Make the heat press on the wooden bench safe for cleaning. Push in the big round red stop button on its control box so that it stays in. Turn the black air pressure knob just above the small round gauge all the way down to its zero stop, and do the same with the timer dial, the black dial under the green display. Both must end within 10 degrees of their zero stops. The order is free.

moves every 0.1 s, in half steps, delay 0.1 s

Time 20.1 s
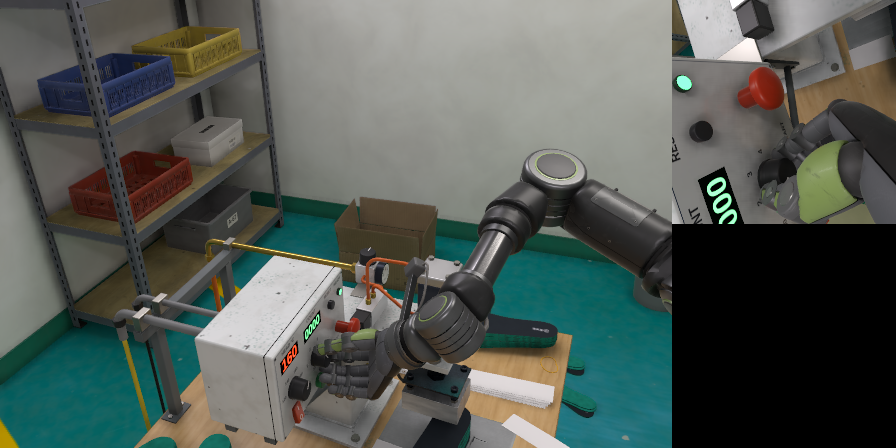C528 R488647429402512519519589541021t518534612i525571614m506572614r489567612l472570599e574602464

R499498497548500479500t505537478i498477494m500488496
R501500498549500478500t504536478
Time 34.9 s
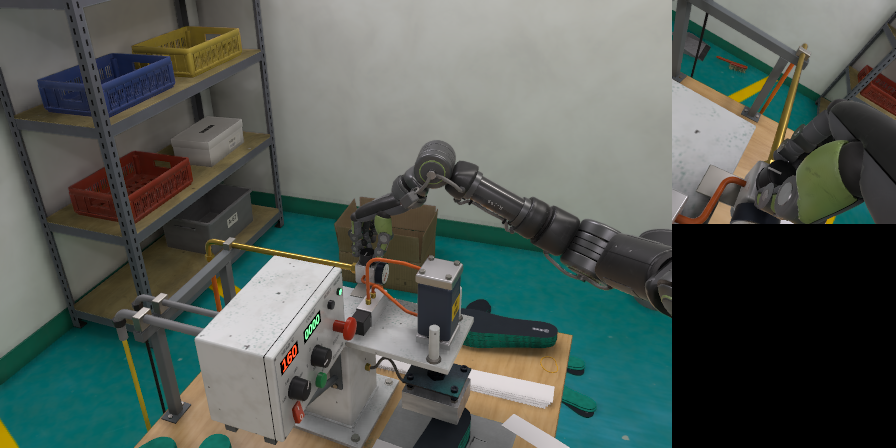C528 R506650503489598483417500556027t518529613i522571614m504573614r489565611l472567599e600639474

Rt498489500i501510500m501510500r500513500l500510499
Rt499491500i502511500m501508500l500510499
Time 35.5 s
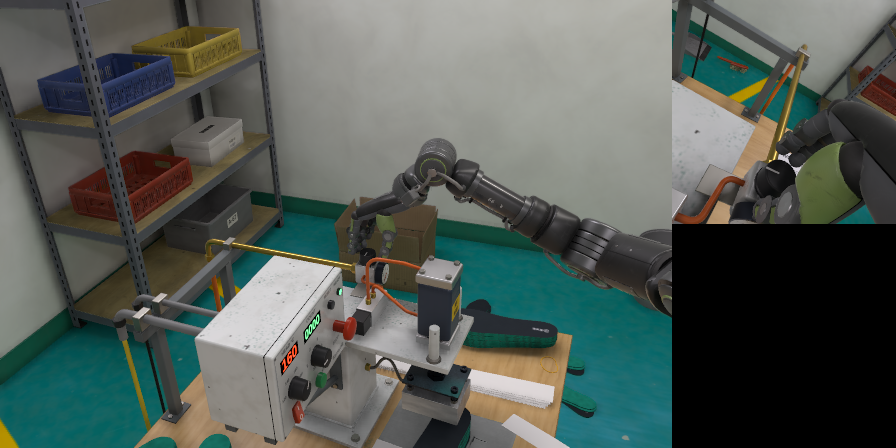C528 R507648503489598482417501555045t516520613i525581614m506581614r489580611l472580598e600638475

R508438491502508501500t500482500i500515497m500518500r500517500l499514494
R520426485500512500500t500484500i500515496m500514500r500514499
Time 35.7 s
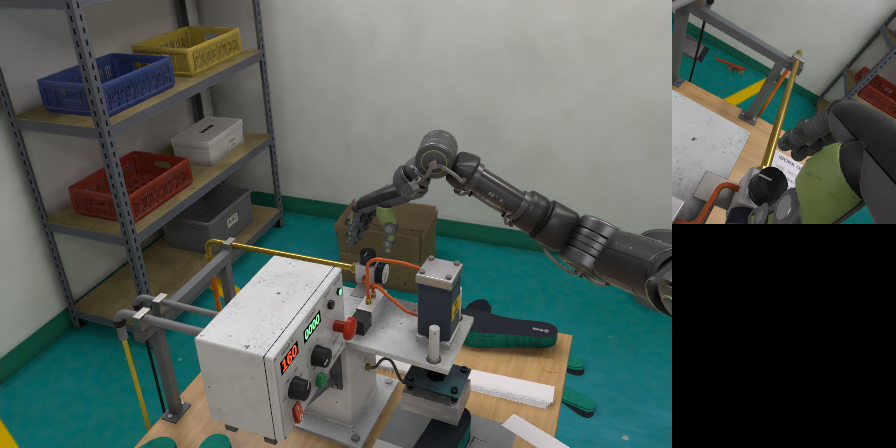C528 R507644503488598483418500557062t516511613i525588613m506591614r489590611l472588595e599637475

R526424479500516500500l499507496
R533432477500518500500r500504499
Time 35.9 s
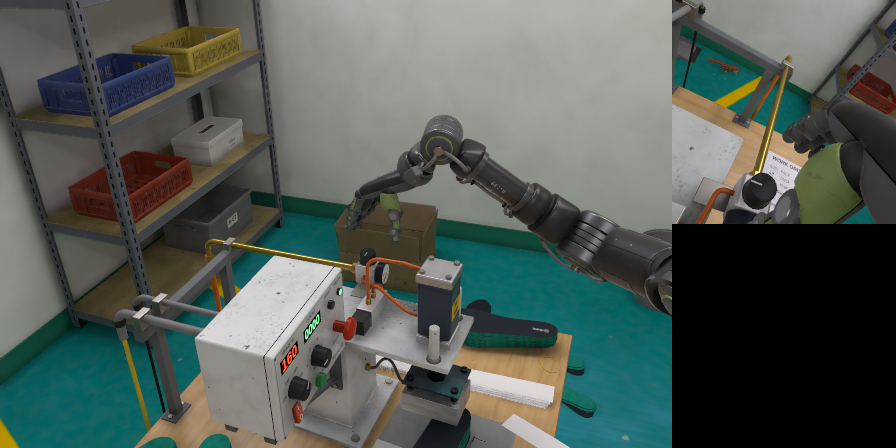C528 R509636501487598483420500561081t516501613i525596611m506600614r489600611l471593593e599635475

R534444475500516500500
R529462479500510500500
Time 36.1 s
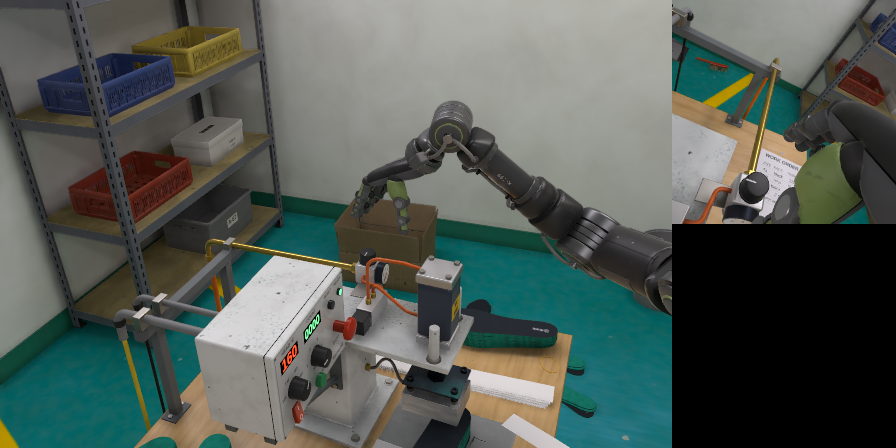C528 R513629499486598484425500566083t516498613i524597611m506602614r489601610l471594593e598634475

R519478486500506500500
R510490492
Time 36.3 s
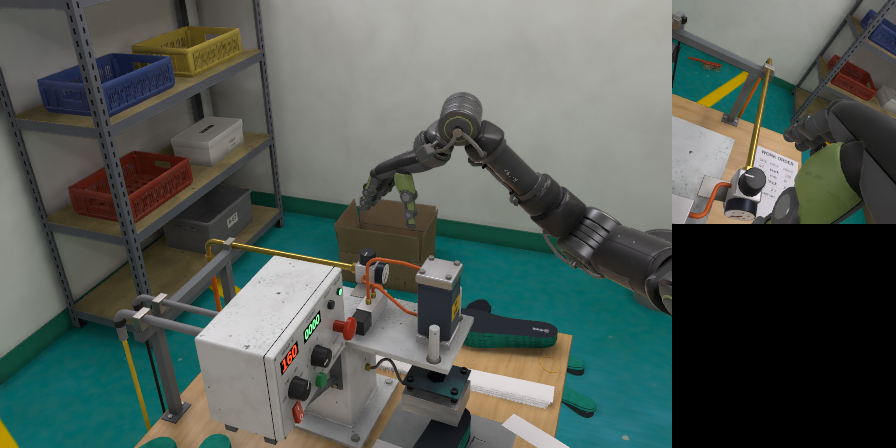C528 R515626497485598485427499568083t516498613i524597611m506602614r489602610l471595592e598634475

hold
hold
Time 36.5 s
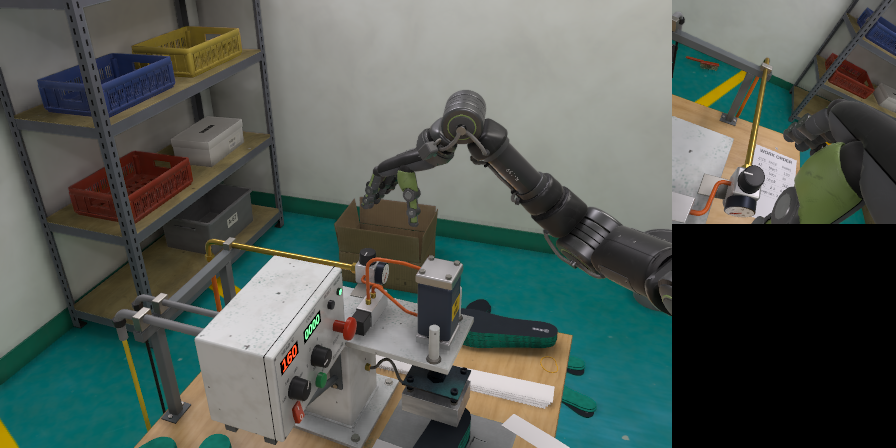C528 R516625497485598485427499569083t516498613i524597611m506602614r489602610l471595592e599634475

hold
hold
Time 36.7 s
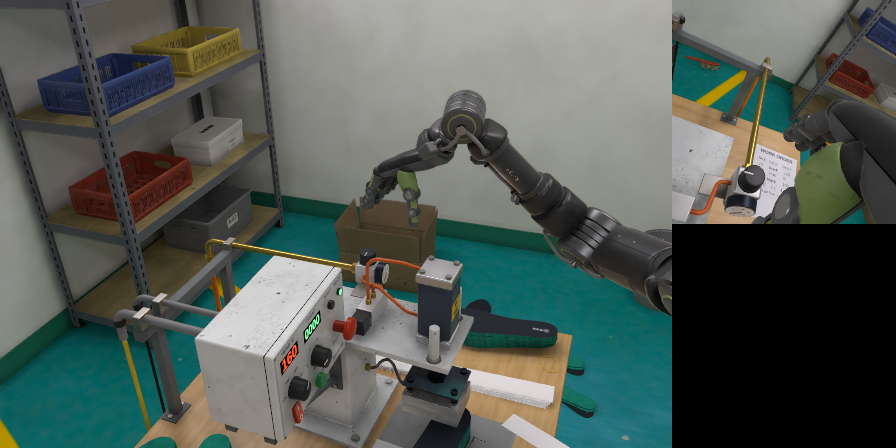C528 R516625497485598485427500569083t516498613i524597611m506602614r489602610l471595592e599634475

hold
hold
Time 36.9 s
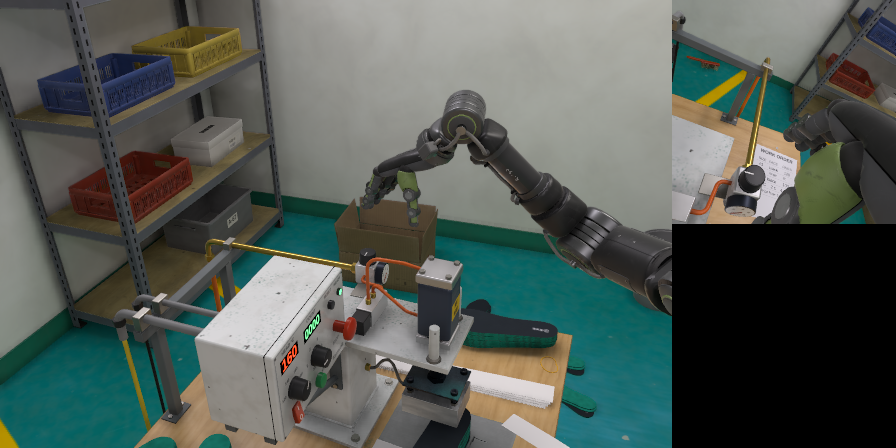C528 R516625497485598485427500569083t516498613i524597611m506602614r489602610l471595592e599634475

hold
hold
